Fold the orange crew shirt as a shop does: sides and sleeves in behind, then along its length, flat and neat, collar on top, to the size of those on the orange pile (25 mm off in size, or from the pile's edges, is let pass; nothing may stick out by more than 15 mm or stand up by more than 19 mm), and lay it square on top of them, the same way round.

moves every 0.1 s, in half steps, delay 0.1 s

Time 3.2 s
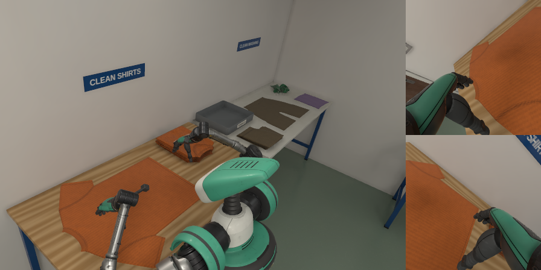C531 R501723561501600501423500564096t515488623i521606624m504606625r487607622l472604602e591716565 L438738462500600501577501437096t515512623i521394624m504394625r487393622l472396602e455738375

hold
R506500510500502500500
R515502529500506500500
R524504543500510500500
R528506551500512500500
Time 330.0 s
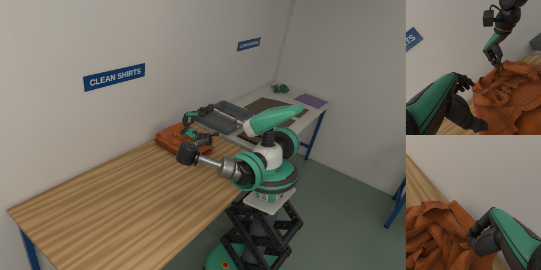C531 R501759704471596495406473520000t516538623i521545624m506547625r487547622l472549609e616737677 L510752654468584543554554435084t515503625i521404626m504404625r487403622l473404606e506704540

L464482487494498492500
L464482489493498494500
L464486489493498494500
L465486491493498494500
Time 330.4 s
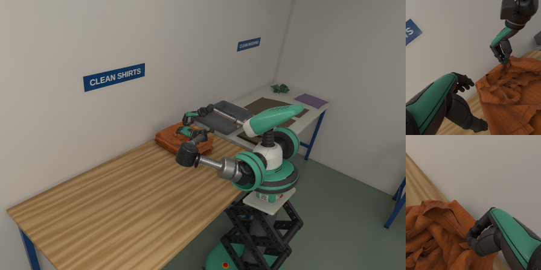C531 R501759704471596495406473520000t516538622i521545624m506547625r487547622l472549609e616737677 L502749651472588538558547434084t515503625i521404626m504404625r487403622l473404606e506702535

L467488491493498494500
L469490494495498495500
L470492494495498495500e504490493
L472492495497498497500e503488495
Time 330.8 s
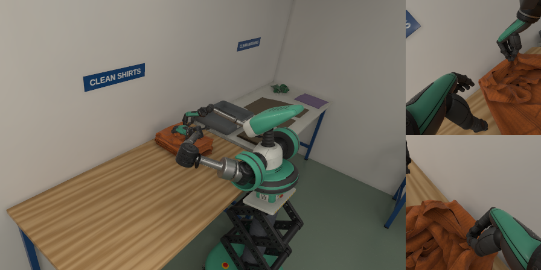C531 R501759704471596495406473520000t516538623i521545624m506547625r487547622l472549609e616737677 L496747650475591534561542433084t515503625i521404626m504404625r487403622l473404606e506701532

L474492495497498497500
L474494495497498497500
L476494498497498497500
L486498498
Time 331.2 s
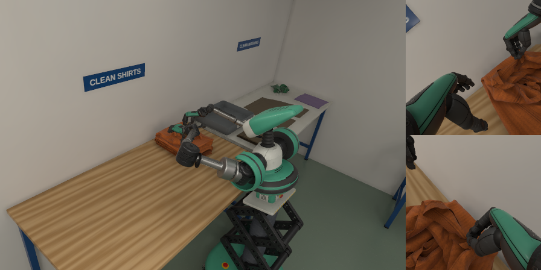C531 R501759704471596495406473520000t516538622i521545624m506547625r487547622l472549609e616737678 L490746649477592531562539432084t515503625i521404626m504404625r487403622l473404606e507699531

L496498499
hold
hold
L505502503
L513506507501502502500
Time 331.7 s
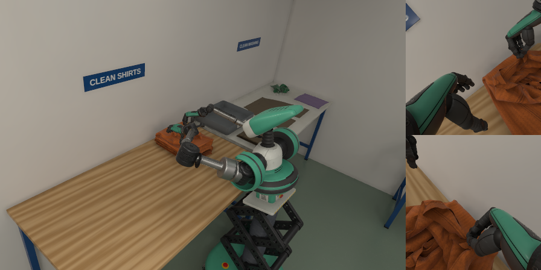C531 R501759704471596495406473520000t516538622i521545624m506547625r487547622l472549609e616737678 L489746648477592530563538432084t515503625i521404626m504404625r487403622l473404606e507699531

L518508509503502503500
L518506509505502503500
L518506509505502505500
L520508509505502505500
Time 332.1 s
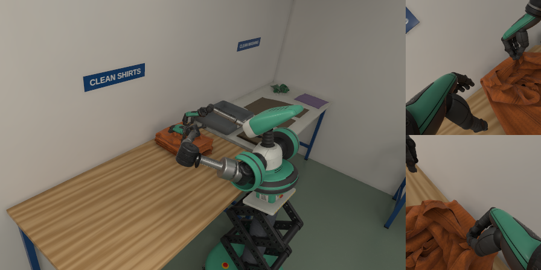C531 R501759704471596495406473520000t516538622i521545624m506547625r487547622l472549609e616737678 L492747650475591533561541432084t515503625i521404626m504404625r487403622l473404606e507700532

L524512510505502505500
L524512512505502505500
L526512513507502506500
L526514511507502506500e499506512
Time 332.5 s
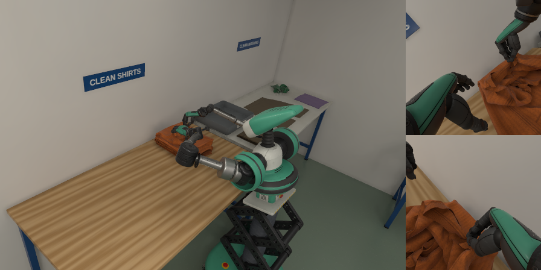C531 R501759704471596495406473520000t516538622i521545624m506547625r487547622l472549609e616737678 L497750653472589536559546433084t515503625i521404626m504404625r487403622l473404606e506702535

L528516511507502506500e500506516
L528516511509502506500
L529518514509502506500
L529520514509502506500
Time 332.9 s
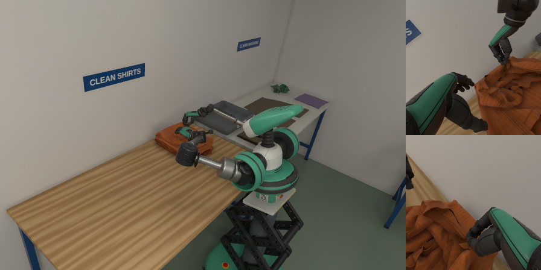C531 R501759704471596495406473520000t516538622i521545624m506547625r487547622l472549609e616737678 L502753656469585542555552435084t515503625i521404626m504404625r487403622l473404606e506704538

L530520512508502508500
L528520511508502508500
L529518509508502508500
L529518509509502506500e504514526
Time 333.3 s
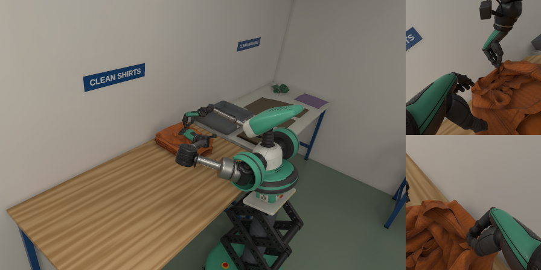C531 R501759704471596495406473520000t516538622i521545624m506547625r487547622l472549609e616737678 L508757658465581547552559437084t515503625i521404626m504404625r487403622l473404606e506708542

L527518509509500506500
L527518509509502506500
L521520506507502506500
L517518505505502505500
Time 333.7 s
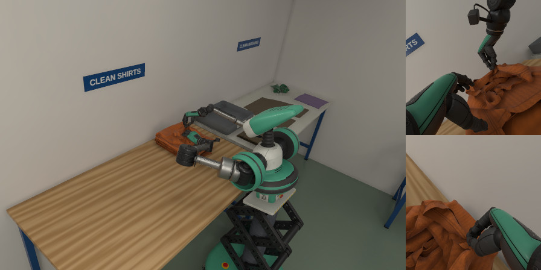C531 R501759704471596495406473520000t516538622i521545624m506547625r487547622l472549609e616737678 L513760660462576553548565441084t515503625i521404626m504404625r487403622l473404606e506711546

L512518503503500503500
L505516503
L503520503
L502520501
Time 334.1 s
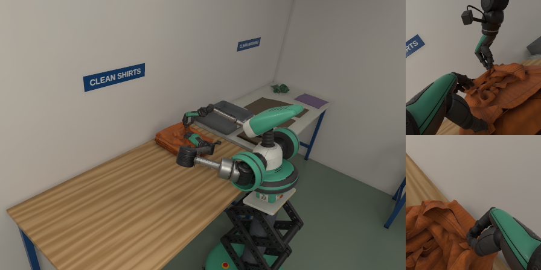C531 R501759704471596495406473520000t516538622i521545624m506547625r487547622l472549609e616737678 L515763661461574554547567442084t515503625i521404626m504404625r487403622l473404606e506715549

L501514498
hold
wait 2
L501504502
L503504503t500502499
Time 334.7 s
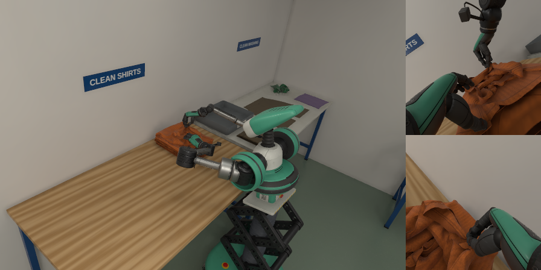C531 R501759704471596495406473520000t516538622i521545624m506547625r487547622l472549609e616737678 L516765661461575554547566442082t515501625i521404626m504404625r487403622l473404606e506716549

L507504504e503496511
L509502504t501503499
L511502505501500502500t502504500
L513502507
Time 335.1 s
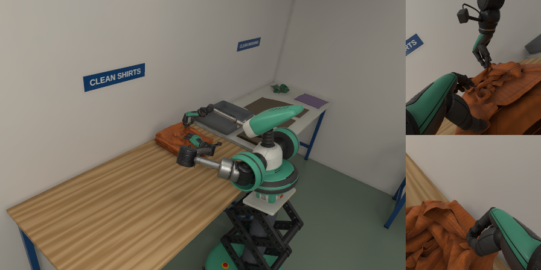C531 R501759703471596495406473520000t516538622i521545624m506547625r487547622l472549609e616737678 L517766662461575554547566442081t513500624i521404626m504404625r487403622l473404606e507716551

L513502507t503504500
L514502510
L514504510t505505499
L513502512
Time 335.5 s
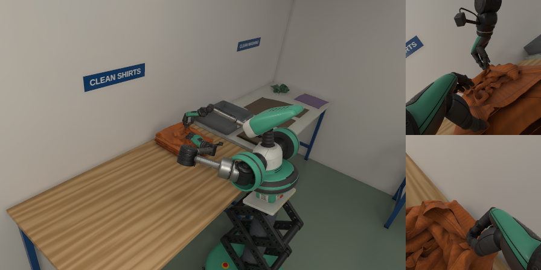C531 R501759703471596495406473520000t516538622i521545624m506547625r487547622l472549609e616737678 L519765663461574555546567442082t513501625i521404626m504404625r487403622l473404606e507716553

L513502512
L513502512t506506499
L512504509t505505500
L510504509t505505500
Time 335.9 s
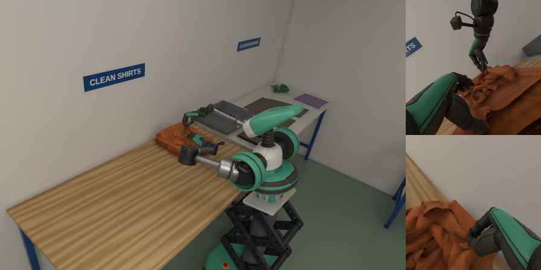C531 R501759704471596495406473520000t516538622i521545624m506547625r487547622l472549609e616737678 L521765665461574555546567442083t514502624i521404626m504404625r487403622l473404606e508717556

L508504508t505505500
L508504508t506505499
hold
Lt506505499
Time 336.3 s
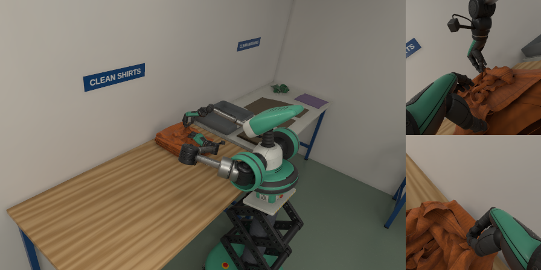C531 R501759703471596495406473520000t516538622i521545624m506547625r487547622l472549609e616737678 L523765667461574554546567442083t514502624i521404626m504404625r487403622l473404606e509717557

hold
Lt506505500
hold
L504498501e501492502
L504486501
L504478501
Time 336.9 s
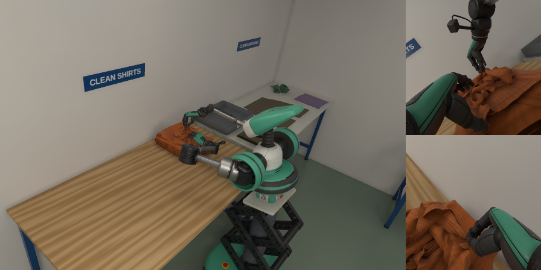C531 R501759704471596495406473520000t516538622i521545624m506547625r487547622l472549609e616737678 L523765667461574554546567442085t518504625i521404626m504404625r487403622l473404606e509717558

L502476501t499500500
L505482503t496496500
L510484509500502500500t495496500
L517486515500504500500t497497500
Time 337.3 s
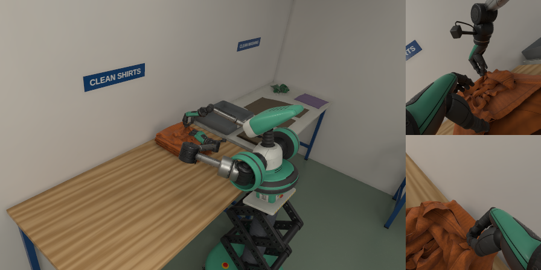C531 R501759704471596495406473520000t516538622i521545624m506547625r487547622l472549609e617737678 L524761668461574555546567442085t517504624i521404626m504404625r487403622l473404606e509715558

L524486521500504500500
L533490525500506500500e513492528
L539490533500508500500e516492533
L540490537500508500500e518498536
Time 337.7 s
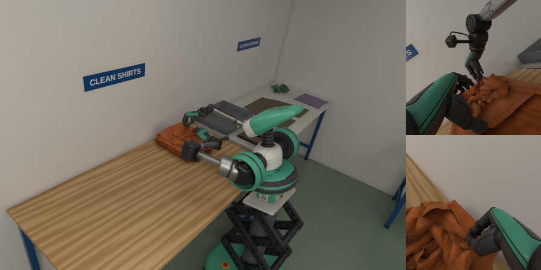C531 R501759704471596495406473520000t516538622i521545624m506547625r487547622l472549609e616737678 L529759672463574556544567440084t515503624i521404626m504404625r487403622l473404606e511714561

L541492540500508500500e520500536
L539496539500506500500e522502537
L536496538500506500500e522500535
L532500535500506500500
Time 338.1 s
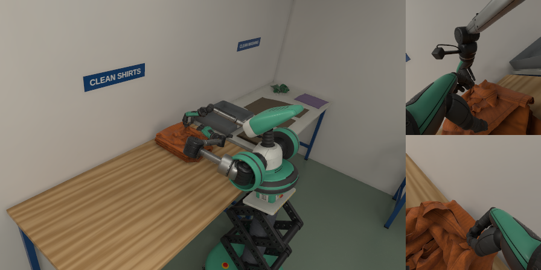C531 R501759704471596495406473520000t516538622i521545624m506547625r487547622l472549609e616737678 L538757680466574557541567438084t515503624i521404626m504404625r487403622l473404606e515713569

L528502534502506501500
L526502534502506501500
L524502533500506500500
L523502531e520502526
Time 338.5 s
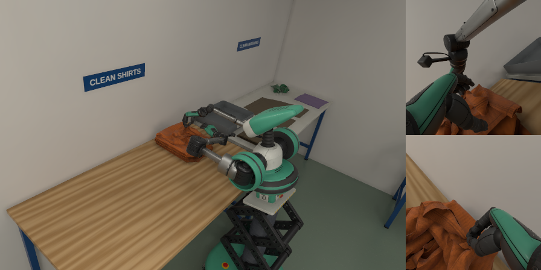C531 R501759704471596495406473520000t516538622i521545624m506547625r487547622l472549609e616737678 L543758687468574559539567437084t515503624i521404626m504404625r487403622l473404606e519715575

L522504528500504500500e519502523
L518504527502504501500e517504521
L516504525
L517506523500504500500
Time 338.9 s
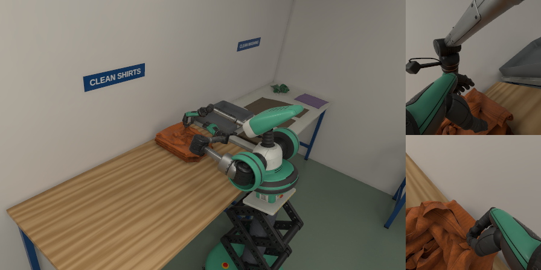C531 R501759704471596495406473520000t516538622i521545624m506547625r487547622l472549609e616737678 L547759693470574560537567436084t515503624i521404626m504404625r487403622l473404606e522716580

L515506521
L511504515
hold
L501500502
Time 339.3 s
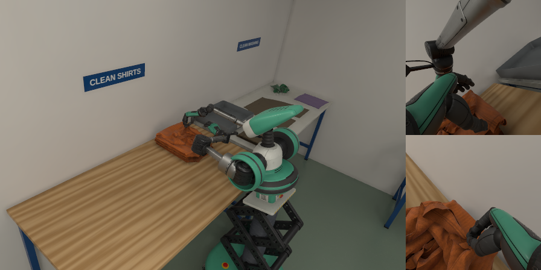C531 R501759704471596495406473520000t516538622i521545624m506547625r487547622l472549609e616737678 L550760697470574560536567435084t515503624i521404626m504404625r487403622l473404606e525717583

hold
hold
L497498503
L496500507
L495502511
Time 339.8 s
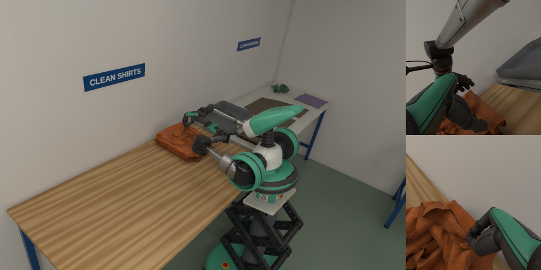C531 R501759704471596495406473520000t516538622i521545624m506547625r487547622l472549609e616737678 L550760698470574560536567435084t515503624i521404626m504404625r487403622l473404606e526718583

L495504511
L493504511
L493506511
L496508509
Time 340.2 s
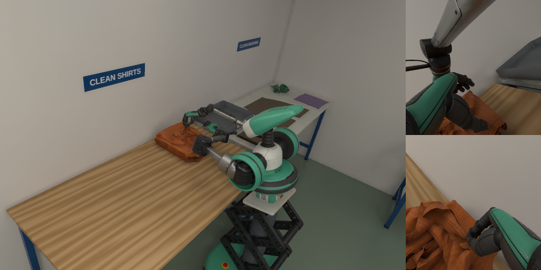C531 R501759704471596495406473520000t516538622i521545624m506547625r487547622l472549609e616737678 L548761700470574560536567435084t515503624i521404626m504404625r487403622l473404606e526719584

L496510507e505500503
L498510506
L499510504
L499512502
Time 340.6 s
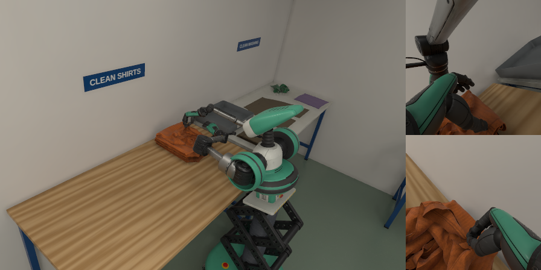C531 R501759704471596495406473520000t516538622i521545624m506547625r487547622l472549609e616737678 L548763702470574560536567435084t515503624i521404626m504404625r487403622l473404606e528719585

L498510501
hold
L500502500
hold
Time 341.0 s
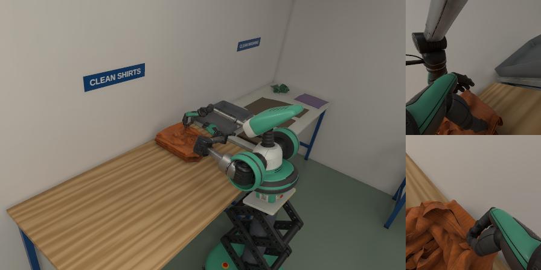C531 R501759704471596495406473520000t516538622i521545624m506547625r487547622l472549609e616737678 L548765702470574560536567435083t515502624i521404626m504404625r487403622l473404606e528721586

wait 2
L499500498
L497500495t499500500
L496500493
L494500490
L492500490
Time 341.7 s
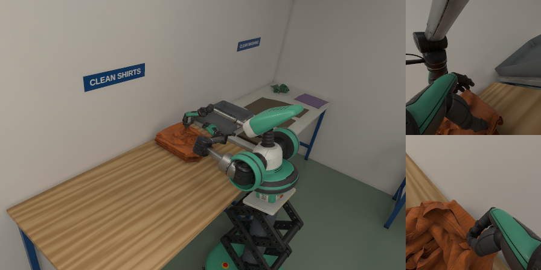C531 R501759704471596495406473520000t516538622i521545624m506547625r487547622l472549609e616737678 L547765701470574560536567435083t515502624i521404626m504404625r487403622l473404606e527721585

L494500490
L495500488500502500500
L493498488
L491498487
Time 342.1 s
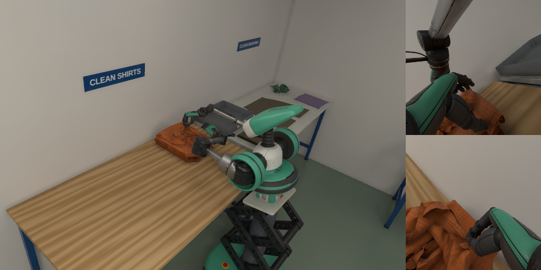C531 R501759704471596495406473520000t516538622i521545624m506547625r487547622l472549609e616737678 L546765699471574560536567435083t515502624i521404626m504404625r487403622l473404606e525721583

L495500486
L495500486e492492492
L495500488
L496498491
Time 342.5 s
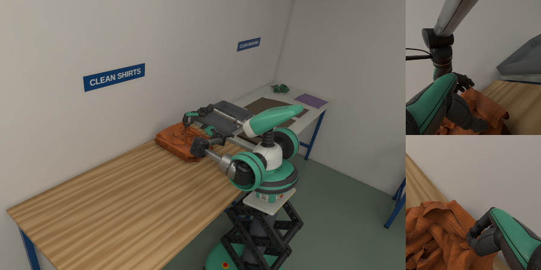C531 R501759704471596495406473520000t516538622i521545624m506547625r487547622l472549609e616737678 L544765697471574560536567435083t515502624i521404626m504404625r487403622l473404606e523720581

L496500491
L496498491
L496500491
hold
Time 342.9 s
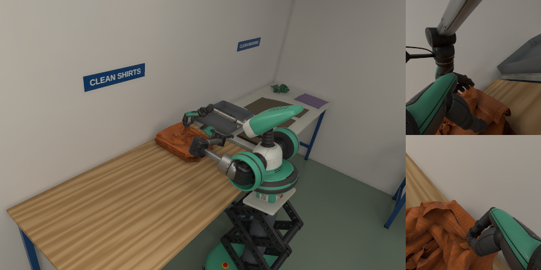C531 R501759704471596495406473520000t516538622i521545624m506547625r487547622l472549609e616737678 L544765695471574560535567435083t515502624i521404626m504404625r487403622l473404606e522719580

hold
hold
L502494501
L502490501
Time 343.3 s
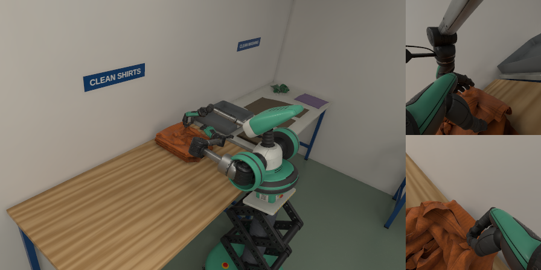C531 R501759704471596495406473520000t516538622i521545624m506547625r487547622l472549609e616737678 L543765694471574560535567435083t515502624i521404626m504404625r487403622l473404606e522719579

L501488502
L501488502
L503490503
L505492503
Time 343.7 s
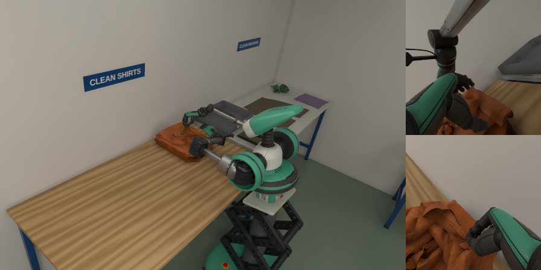C531 R501759704471596495406473520000t516538622i521545624m506547625r487547622l472549609e616737678 L543763695471574560535567435083t515502624i521404626m504404625r487403622l473404606e522719579

L506496508
L510496511
L511496513
L511496515e513498514
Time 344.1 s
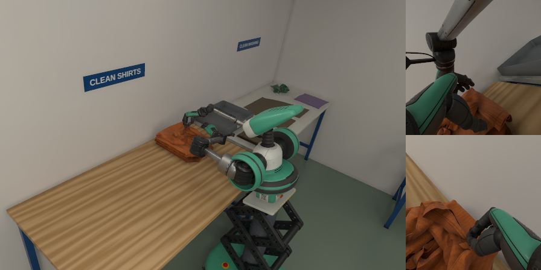C531 R501759704471596495406473520000t516538622i521545624m506547625r487547622l472549609e616737678 L545762696471574560535567435083t515502624i521404626m504404625r487403622l473404606e523719580

L511498515e515496514
L511500515
L511502513
L508504510
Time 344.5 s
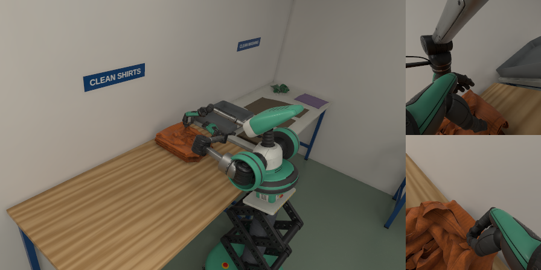C531 R501759704471596495406473520000t516538622i521545624m506547625r487547622l472549609e616737678 L547762700471574560535567435083t515502624i521404626m504404625r487403622l473404606e525718583

L504508507
L501510504
L501512502
L500510500
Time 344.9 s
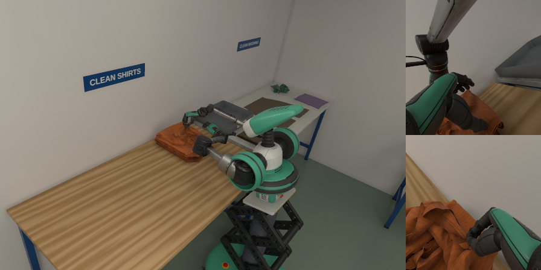C531 R501759704471596495406473520000t516538622i521545624m506547625r487547622l472549609e616737677 L548764701471574560536567435083t515502624i521404626m504404625r487403622l473404606e527720585

L500510500
L500508500t501500500
hold
Lt501501500
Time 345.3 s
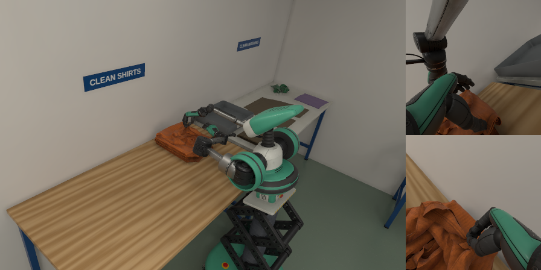C531 R501759703471596495406473520000t516538622i521545624m506547625r487547622l472549609e616737677 L548765701471574560535567435082t514501625i521404626m504404625r487403622l473404606e527721585

Lt501502500
hold
Lt501503500
L499504498
L497504495
L498504493t502504499
L498504493
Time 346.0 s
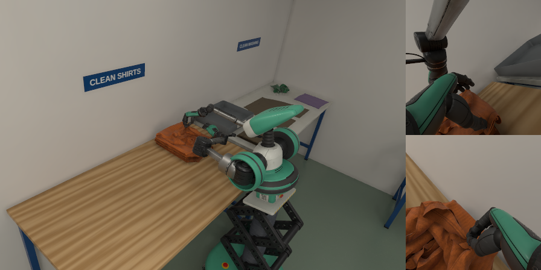C531 R501759704471596495406473520000t516538622i521545624m506547625r487547622l472549609e616737677 L548765701471574560536567435081t516500625i521404626m504404625r487403622l473404606e527721585

L496504491t500506498
L497502489
L495502486t498507499e491494494
L493502486t497506499e492492492
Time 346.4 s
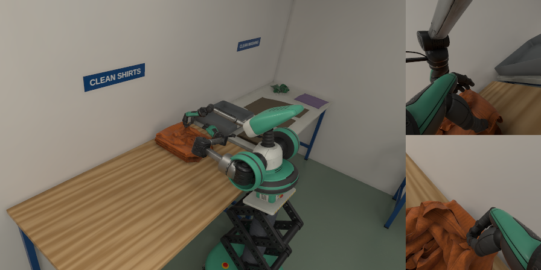C531 R501759704471596495406473520000t516538622i521545624m506547625r487547622l472549609e616737678 L547766699471574560536567435083t517501624i521404626m504404625r487403622l473404606e526721583

L494502484t497505499e490496491
L494502484t496506499e490498489
L494504484500500500500e490500491
L491502487t496506499
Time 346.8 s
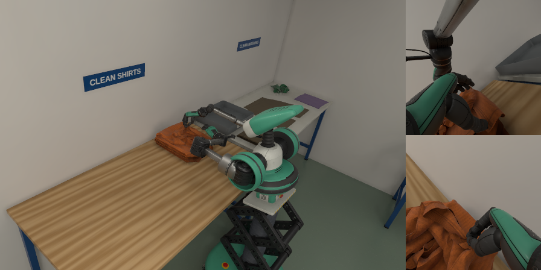C531 R501759704471596495406473520000t516538622i521545624m506547625r487547622l472549609e616737678 L546766696471574560536567435083t516502624i521404626m504404625r487403622l473404606e524720582

L493504488
L494504490t496506499
L494504490
L494504490t496507498
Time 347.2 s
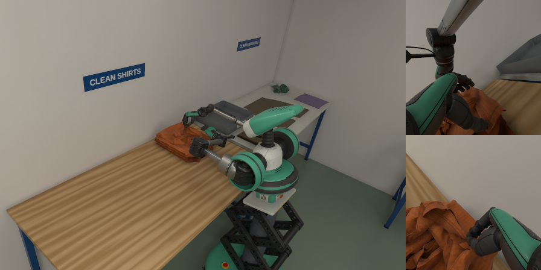C531 R501759704471596495406473520000t516538622i521545624m506547625r487547622l472549609e616737678 L545766694471574561536567435082t516501625i521404626m504404625r487403622l473404606e522720580

L496504493t495507498
Lt495508498
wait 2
L497504495t496508498
L495504495
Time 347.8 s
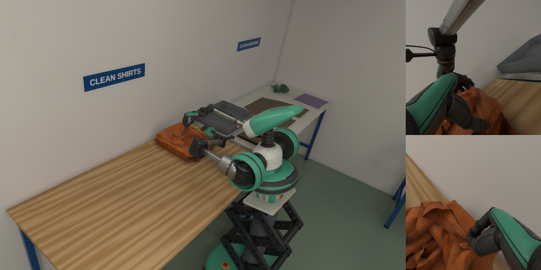C531 R501759704471596495406473520000t516538622i521545624m506547625r487547622l472549609e616737678 L545766693471574561536567435082t515501625i521404626m504404625r487403622l473404606e521720579

L494504492
L492504492t496509498
L492504492
L492504492t497509498
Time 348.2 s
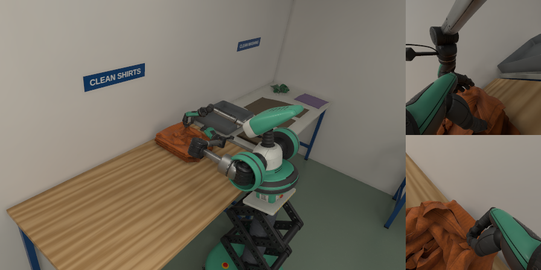C531 R501759704471596495406473520000t516538622i521545624m506547625r487547622l472549609e616737678 L544766692471574561536567435083t515502624i521404626m504404625r487403622l473404606e521720578

L492506490
L490506489
L490506489
L490506489
